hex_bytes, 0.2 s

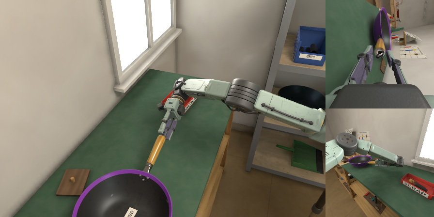R -25 717 756, -37 30 -88, -33 -93 -18, 36. Base. Camera 845, -3 62 79, 100 4 0

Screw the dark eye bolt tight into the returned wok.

8008008007FA80D2B2B33800800800
